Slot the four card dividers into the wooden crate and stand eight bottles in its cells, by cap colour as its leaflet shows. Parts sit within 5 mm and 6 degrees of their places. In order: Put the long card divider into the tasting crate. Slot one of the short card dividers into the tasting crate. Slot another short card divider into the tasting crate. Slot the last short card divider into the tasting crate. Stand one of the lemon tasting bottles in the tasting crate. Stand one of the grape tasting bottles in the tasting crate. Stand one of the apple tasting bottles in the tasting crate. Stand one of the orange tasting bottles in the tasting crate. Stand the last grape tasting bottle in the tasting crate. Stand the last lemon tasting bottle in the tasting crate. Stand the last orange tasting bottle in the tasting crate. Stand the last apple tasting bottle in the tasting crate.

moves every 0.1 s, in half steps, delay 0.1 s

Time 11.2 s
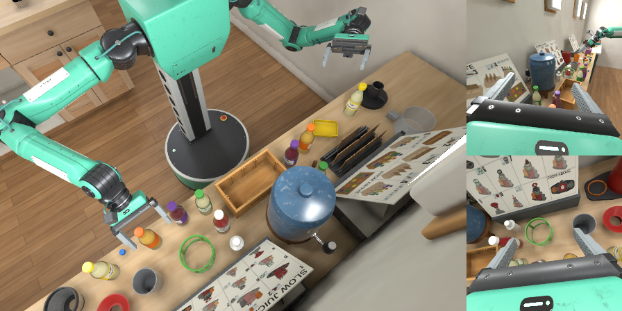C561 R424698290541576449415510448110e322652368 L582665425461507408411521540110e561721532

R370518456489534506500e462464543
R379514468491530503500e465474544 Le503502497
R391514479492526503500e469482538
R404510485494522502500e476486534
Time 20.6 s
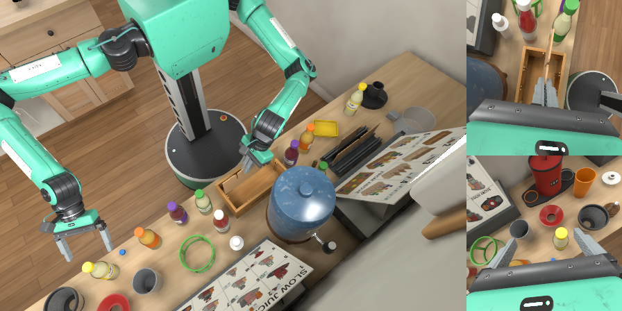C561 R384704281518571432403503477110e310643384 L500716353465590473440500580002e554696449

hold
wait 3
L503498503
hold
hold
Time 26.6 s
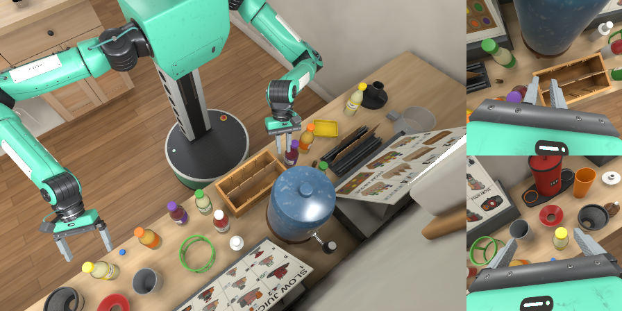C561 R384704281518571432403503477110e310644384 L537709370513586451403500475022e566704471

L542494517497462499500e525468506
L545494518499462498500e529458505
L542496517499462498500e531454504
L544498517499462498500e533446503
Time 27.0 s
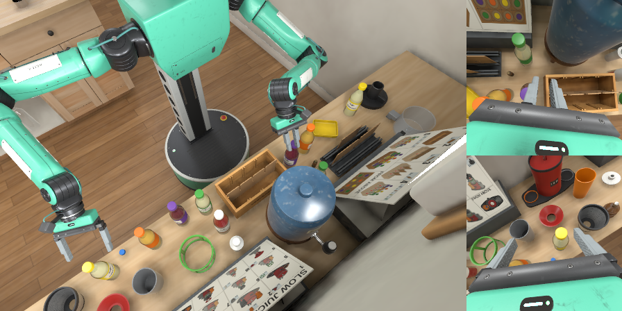C561 R384704281518571432403503478110e310644384 L546708373527585455414500449022e572696473

L544498517498462501500e530444502
L544498517498460501500e528444501
L542498517499462498500e524444496
L542498517499462498500e519444493
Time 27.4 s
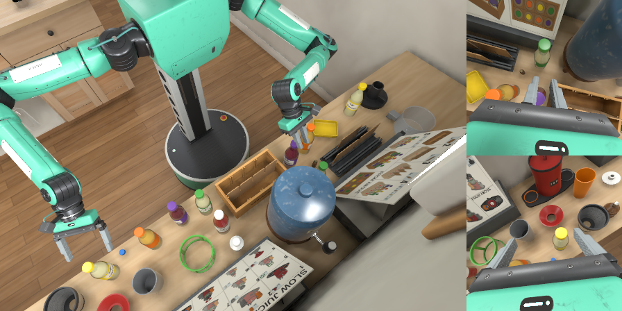C561 R384704281518571432403503478110e310644384 L555708376539585463432500427022e578685474

L543498515499462498500e514450493
L543500515500462500503e510458492
L543502515500462500500e509458490
L543502515499462498500e509452489
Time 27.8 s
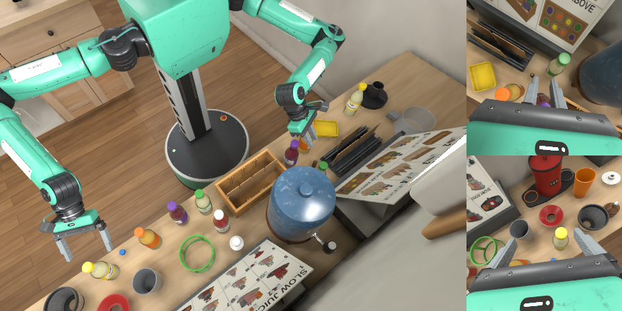C561 R384704281518571432403503478110e310644384 L564708379548584475454500411022e581675472

L543500515499462498500e504460486
L543500515499462498503e501462485
L541504513499462498500e499468484
L542502511499460498500e499464484
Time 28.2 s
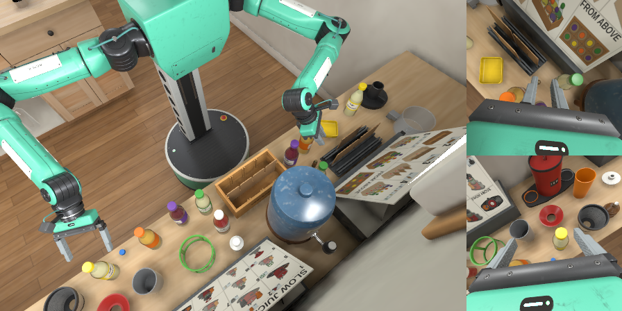C561 R384704281518571432403503478110e310644384 L573709381555583489480500402025e582667470

L540504512499460498500e493480479
L543506513501462497500e494482483
L540510512501462497500e491482480
L542510511499462498500e490486478
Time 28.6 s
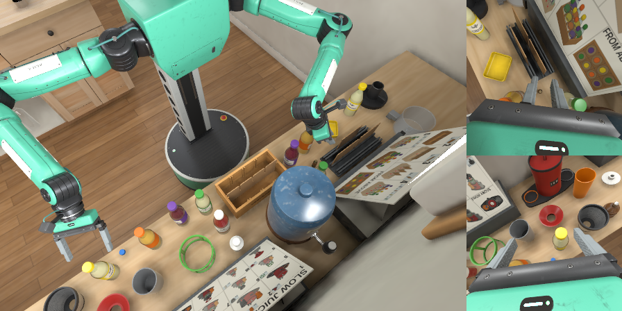C561 R384704281518571432403503478110e310644384 L581710383557582505508501400025e581662467

L541514509499462498500e490482476
L541520509500462500500e488490477
L541520507499462498500e484500472
L539534508501462497500
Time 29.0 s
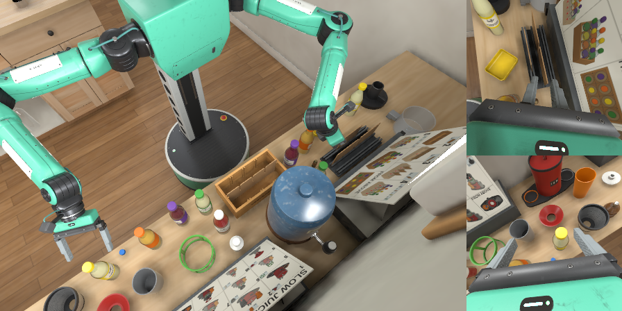C561 R384704281518571432403503478110e310643384 L590714384554582521536500407025e579660463

L539550508501462497500
L534558505500468500500
L523562505500480500500
L510550505499490498500
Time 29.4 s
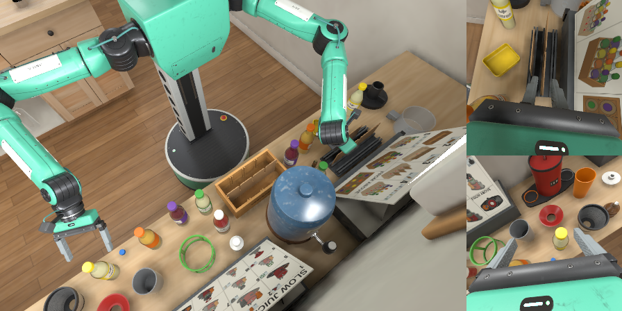C561 R384704281518571432403503478110e310643384 L597724385547581534558501418025e575666458

L503524503499496498500
hold
hold
L499520504498500501497
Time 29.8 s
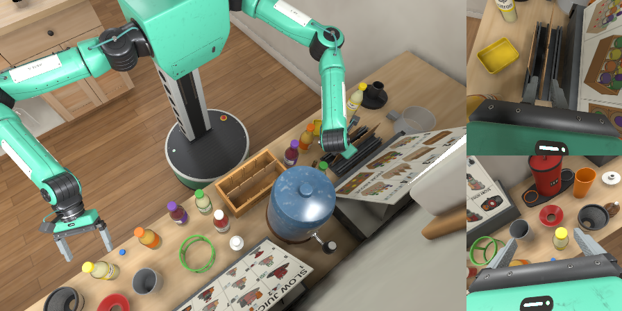C561 R384704281518571432403503478110e310643384 L598729385547581536560501420025e574668457

L501542504500500500493
L499550504500500500500
L499542503
L499524503
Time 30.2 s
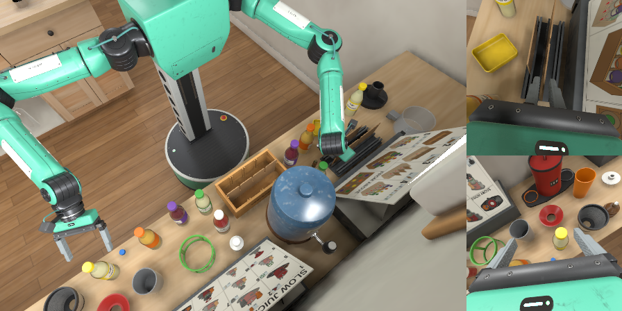C561 R384704281518571432403503478110e310643384 L598738385547581536560501420018e572673456

hold
hold
L501498504500500500482
hold
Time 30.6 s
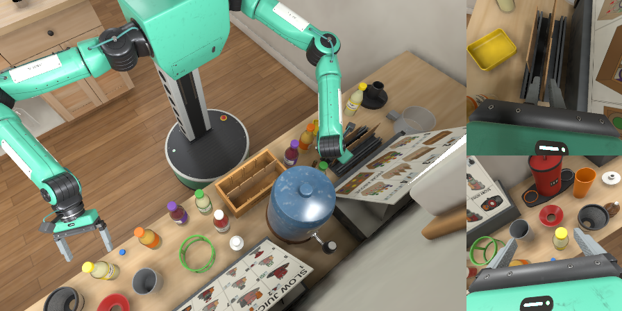C561 R384704281518571432403503478110e310643384 L598740385547581536560501420017e572673456

hold
hold
L499494503
L499474503
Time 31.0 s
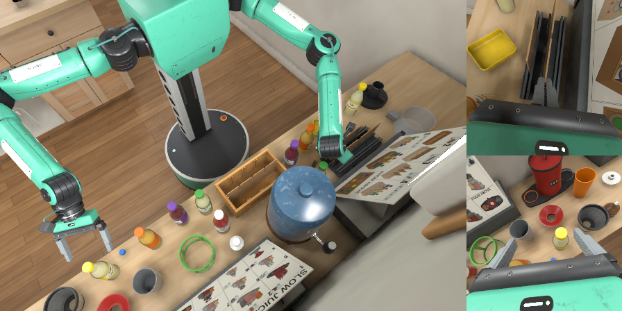C561 R384704281518571432403503478110e310643384 L598739385547581536560501420002e572673456

L499446503
L497416503
L491396503500502500500
L482388502500508500500e516432503
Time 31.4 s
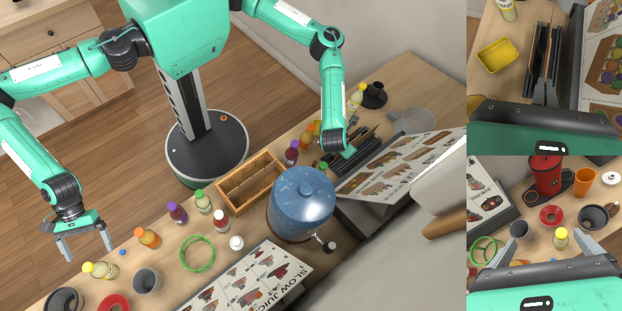C561 R384704281518571432403503477110e310643384 L597724385547581535560500420002e575666458

L473390501500512500500e513410502
Re502508495 L460394501500516500500e509394501
L448400501501522502500e501386502
L430412501501528502500e492386501
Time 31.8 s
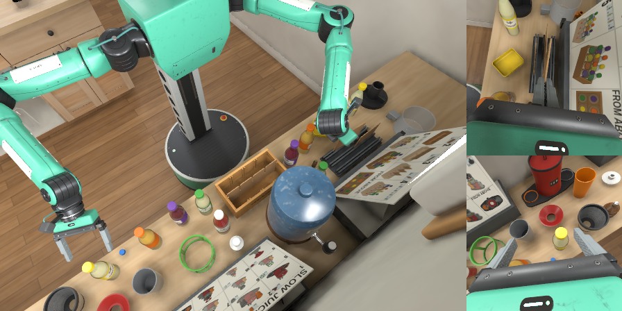C561 R384704281518571432403503478110e310644384 L589702385551581529549500413002e577645459

Re504496494 L419426499501532502500e485400499
L411442495501536502500e481422494
L408456492501538502500e478434491
L406472490501540502500e478456486
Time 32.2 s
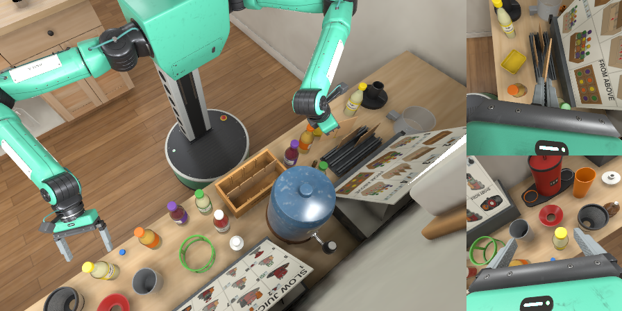C561 R383704281518571432403503478110e310643384 L571690383556581516526500403002e574627459

L406482486499540503500e479474482
L407490483499538504500
L407496482501538504500
L407504477501540502500
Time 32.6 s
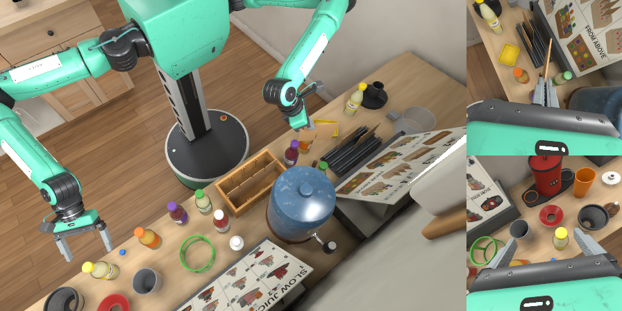C561 R384704281518571432403503478110e310643384 L552688380557582500498501400002e570623455

L407508475498540501500
L409512475499538503500
L408514473501538502500
L409518468501540502500
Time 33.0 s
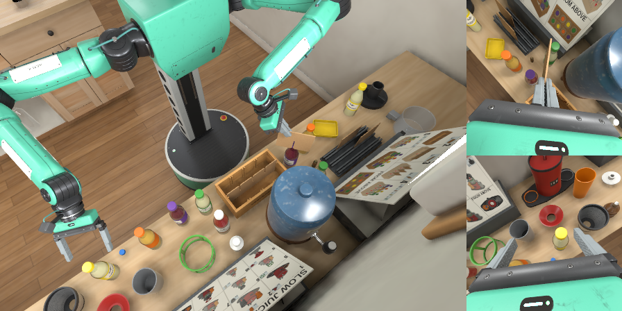C561 R384704281518571432403503478110e310643384 L533690373554582484470501404002e564623448

L408520466501540502500e462510458
L409524464499540503500e462516458
L410526461499538503500e464532457
L412532459499538503500
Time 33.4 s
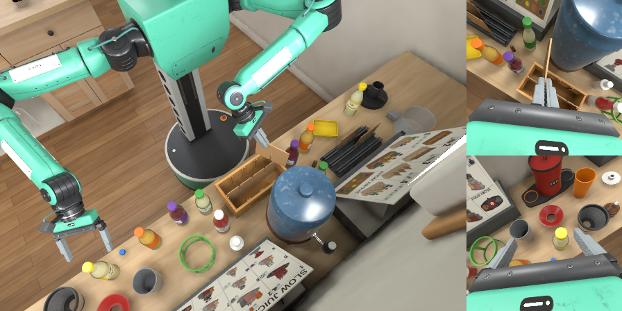C561 R383704281518571432403503478110e310643384 L514695365547583470445501417002e557627439

L411538457500538500500
L413548456500538500500
L420558460498536501500
L444562473499526503500
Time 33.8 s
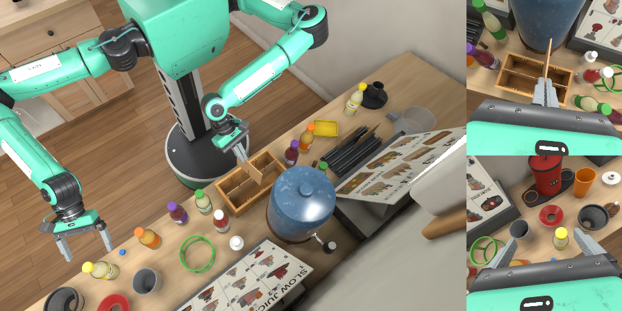C561 R383704281518571432403503478110e310643384 L496705355537583459425501434002e547635431

L469556485499516503500
L488534496
L498512501
hold
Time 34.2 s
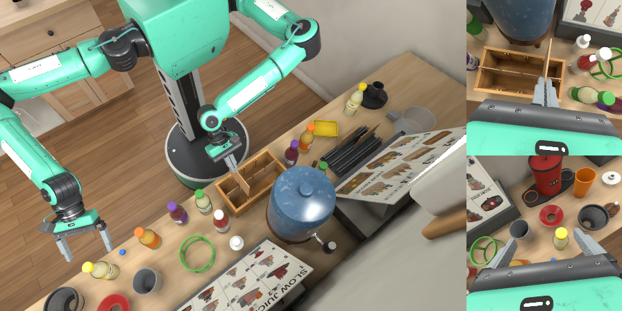C561 R384704281518571432403503477110e310643384 L492714353533583456420500440002e545640428

hold
L501502502
L503510501499498498500
L501516502
L499518503
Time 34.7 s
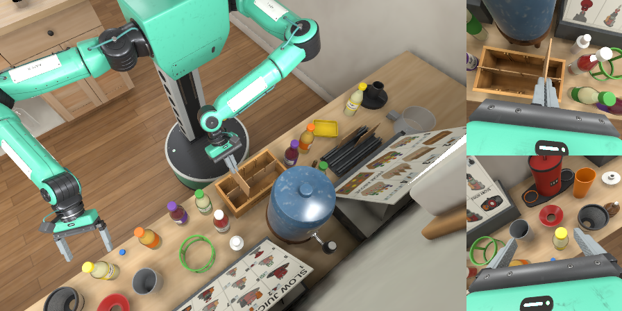C561 R384704281518571432403503478110e310643384 L492715352534583456421501439002e544641428

L499518503
L501514504
L503508501
L502504499
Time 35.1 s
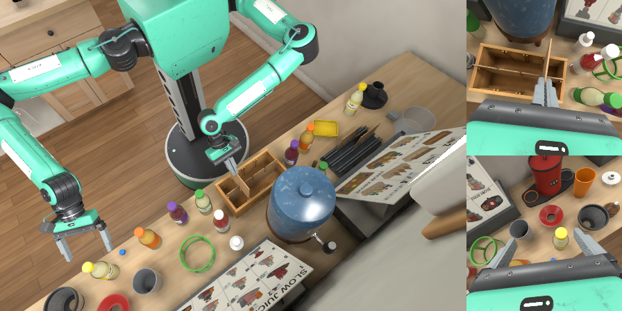C561 R384704281518571432403503478110e310643384 L492719352534583456421501439002e544643428

L502504499
L501508502
L499510504e497502499
L498510507497500499500
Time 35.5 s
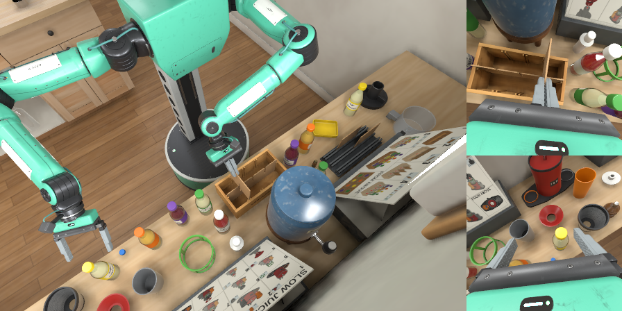C561 R384704281518571432403503478110e310643384 L492721352534583456421501439002e544644427

L498506505
hold
hold
hold
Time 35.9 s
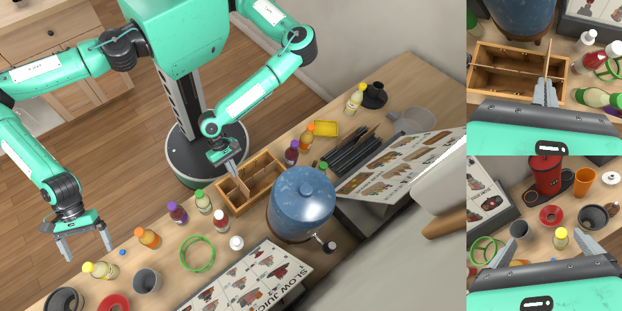C561 R384704281518571432403503478110e310643384 L492722352535582455421501439002e543644427

L500514506497500499500
L498530507494500496500
L498544505
L499550503
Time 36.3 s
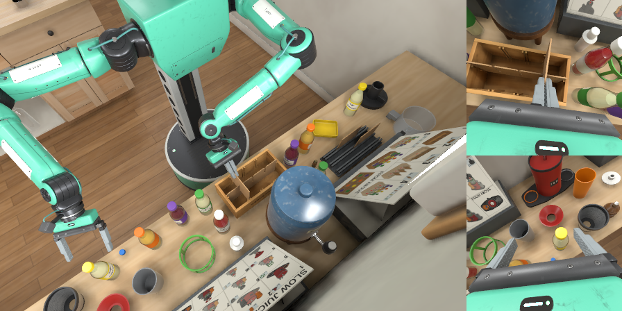C561 R384704281518571432403503478110e310643384 L492728353537581454421501439002e542648426

L499552504
L499548504
L499538504
L499524503e490512495
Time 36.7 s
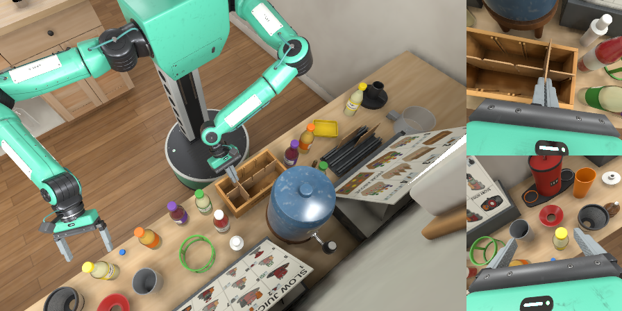C561 R384704281518571432403503478110e310643384 L492738353537581454421501439002e541655426

L499512503
hold
hold
L501498504
L501498504500500500520
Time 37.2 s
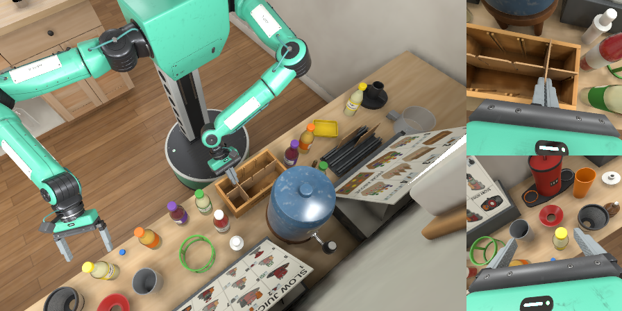C561 R384704281518571432403503478110e310644384 L491740353537581454421501439002e540655425

hold
hold
hold
L501494502
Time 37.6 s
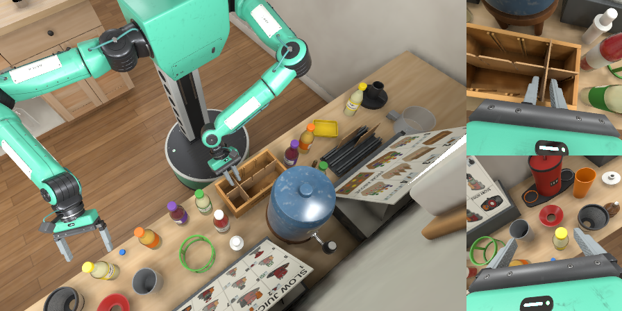C561 R384704281518571432403503478110e310644384 L492740353537581454421501439022e540655425

L503472503
L510446505498496501500
L528422514498490501500
L547412520500482500500
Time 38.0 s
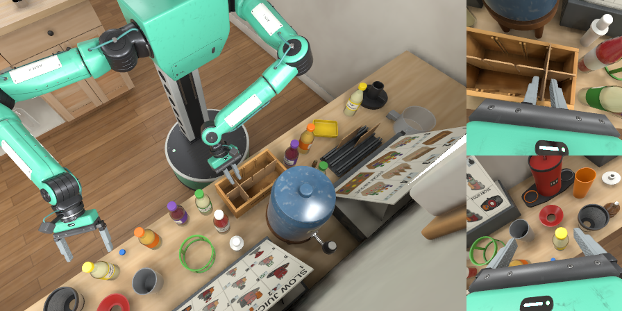C561 R384704281518571432403503477110e310644384 L493733353537580454422500437022e543649427

L569418529500474500500e541448528
L582430535500470500500e545454533
L592444538500466500500e543464534
L597456541502462499500
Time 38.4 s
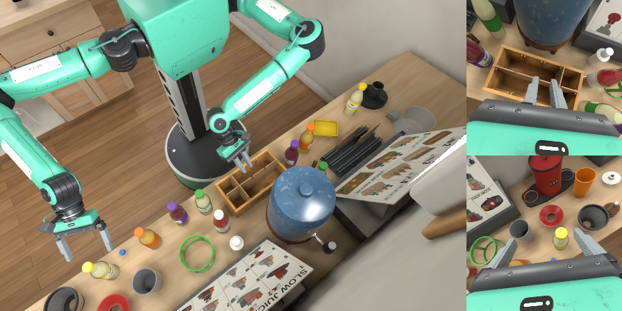C561 R384704281518571432403503477110e310643384 L507716359545580461435500424022e553640434

L600466544502460499500
L600472544500462500500
L600480544500462500500
L601484546500462500500e540490541
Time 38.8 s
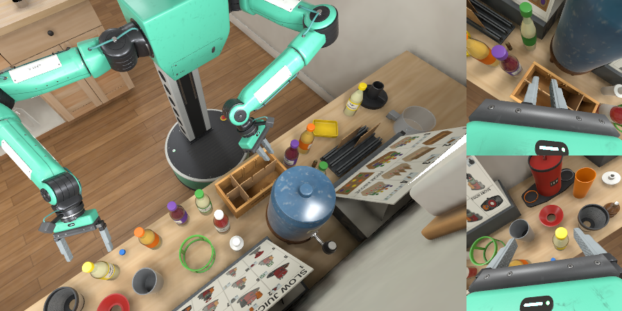C561 R384704281518571432403503477110e310643384 L528710368553581475458500409022e563637443

L600488544500460500500
L598488544499462498500
L598494544502462499500
L598494544502462499500
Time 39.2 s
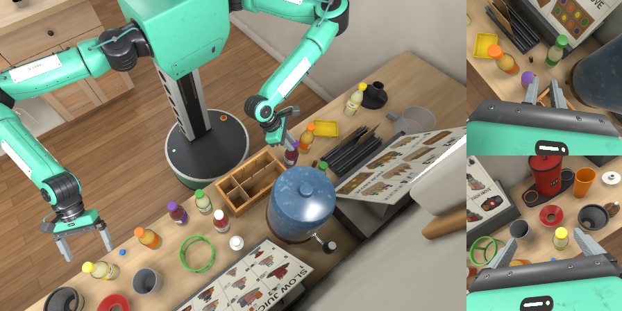C561 R384704281518571432403503477110e310643384 L548708377558581491484500401022e571636453

L598498544500460500500
L596500545499462498500e525500536
L596502545500462500500
L594504546500462500500
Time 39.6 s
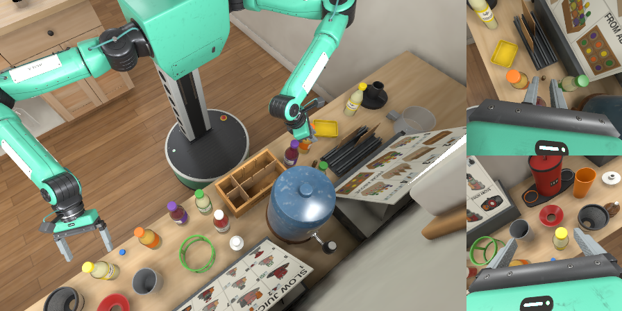C561 R384704281518571432403503477110e310643384 L568708386559581507512500401022e578636461

L594512546500462500500
L594518546500462500500
L595524543499462498500
L591534542499464498500
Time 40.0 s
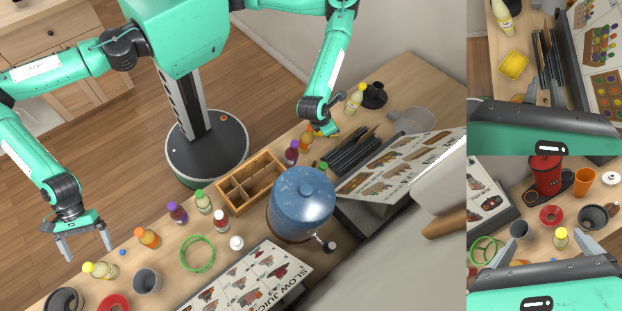C561 R384704281518571432403503477110e310643384 L588711395554581523539501408022e582640468

L581552539500466500500
L569568535500472500500
L546572524500482500500
L524564513499490498500
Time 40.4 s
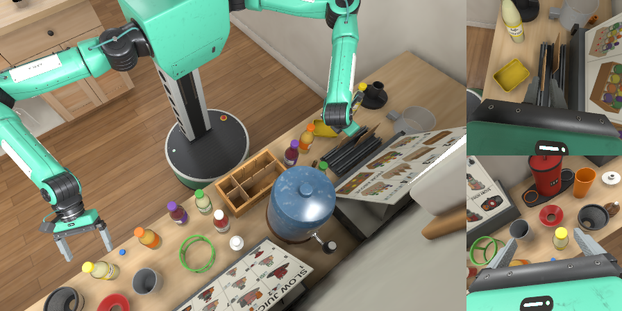C561 R384704281518571432403503478110e310643384 L604723402547581535559501419022e584649470

L508538506
hold
hold
hold
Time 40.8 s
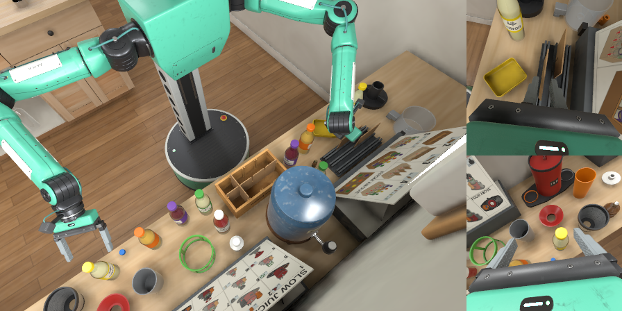C561 R384704281518571432403503478110e310643384 L606730403547581536561500421022e583652470

L499520503e495506491
L498540501498500501496
L498548501
L501542502500500500500
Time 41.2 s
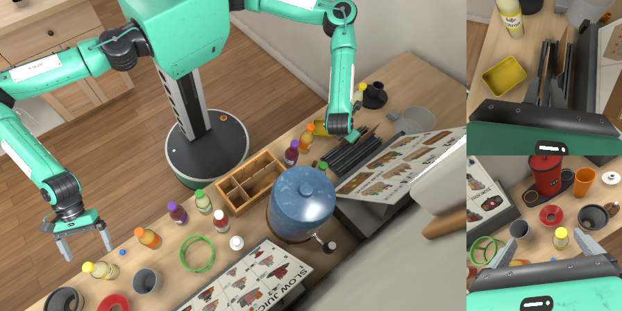C561 R384704281518571432403503478110e310643384 L605735403547581536561500421018e582655468

L499526504
hold
hold
L501498502500500500482
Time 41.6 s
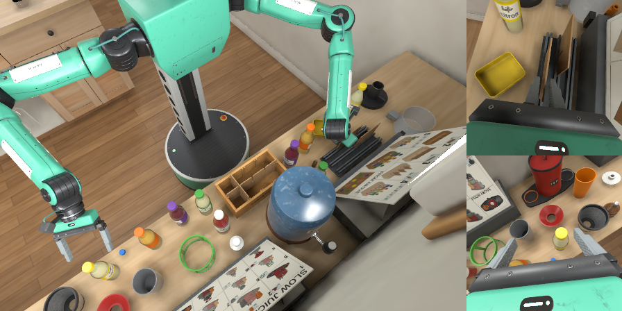C561 R384704281518571432403503478110e310643384 L605740403547581536561500421018e582657467

hold
hold
hold
L499494503
L499474503
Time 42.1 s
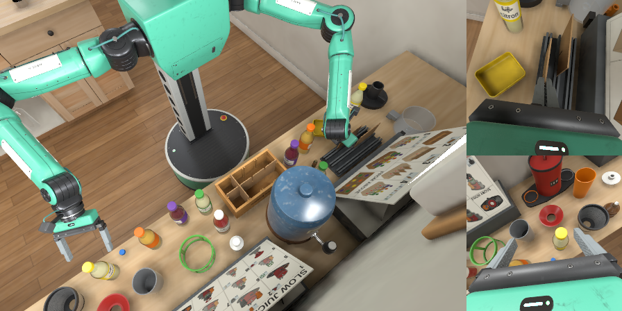C561 R384704281518571432403503478110e310643384 L605740403547581536561500421002e582657467

L501448502
L501420502
L496404501500502500500
L487394498500506500500
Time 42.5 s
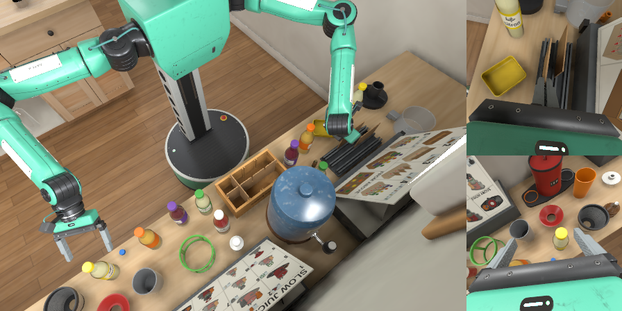C561 R384704281518571432403503478110e310643384 L605728403547581536561500420002e583649470

L477390493500512500500
L461392486500518500500e496440501
L447400480501524502500e492442494
L432414475501530502500e489450491
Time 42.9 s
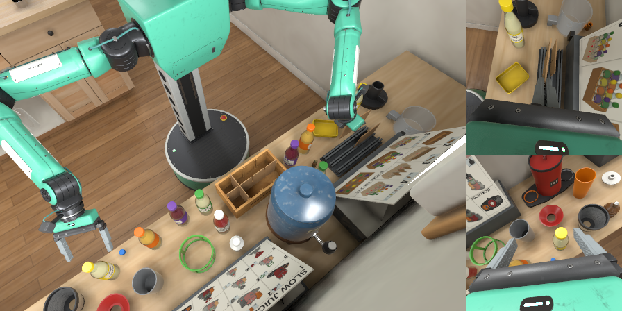C561 R384704281518571432403503478110e310643384 L599706400550581530552500414002e584636472

L422430470501536502500e487460488
L417446468500538500500e483464481
L414458466498538501500e481470477
L412470467499540503500
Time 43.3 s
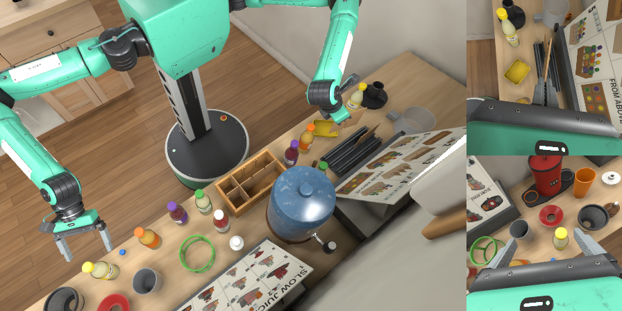C561 R384704281518571432403503478110e310643384 L583692393556581517528500404002e581628469

L412478467501540502500
L412486467501540502500
L410492468499540503500
L410494468499540503500
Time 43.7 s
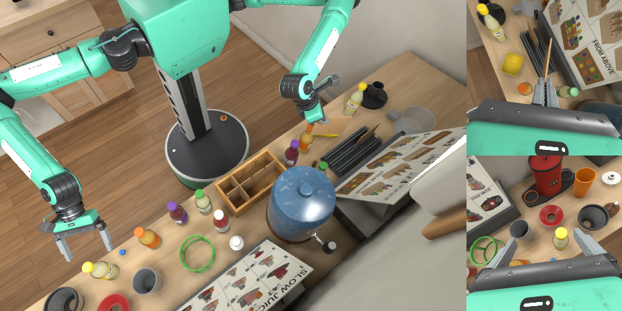C561 R384704281518571432403503478110e310643384 L564688385558582500500501400002e577626464

L410498468501540502500
L410502466501538502500
L410506468501538502500e472496461
L410508468498540501500
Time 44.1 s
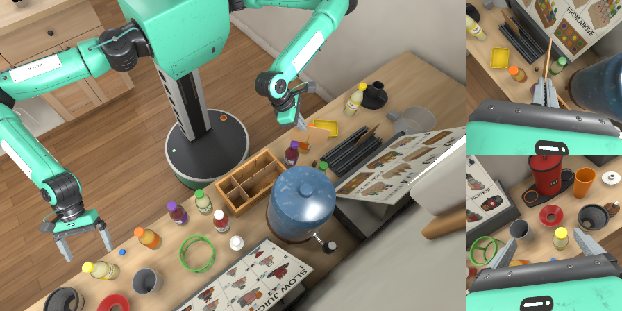C561 R384704281518571432403503478110e310643384 L545688378555582485472501404002e571625456

L409508468498540501500
L407514469501540502500
L409520468501540502500
L409532468501540502500
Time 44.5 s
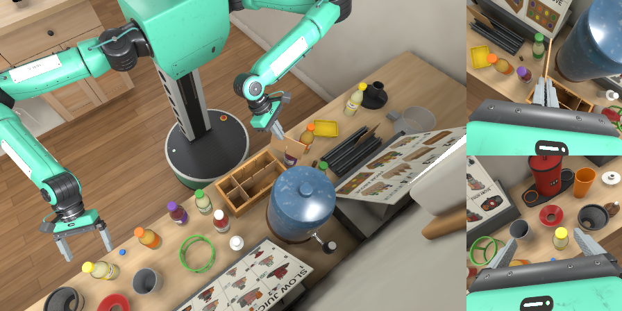C561 R384704281518571432403503478110e310643384 L527691370548583470446501416002e565627448

L409542470501540502500e463526456
L417560474499536503500e464532457
L430574480499530503500
L456574488498520501500
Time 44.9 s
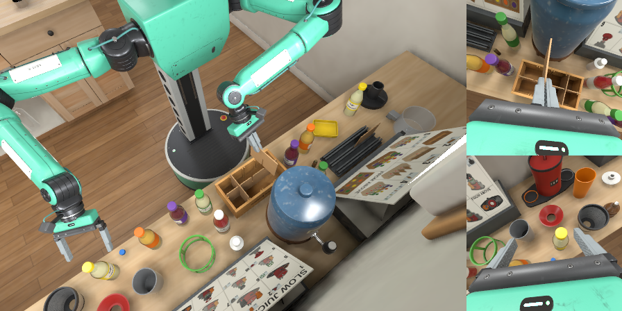C561 R384704281518571432403503478110e310643384 L509702363537583459425501433002e558633439

L479564495500510500500
L494538502
hold
hold
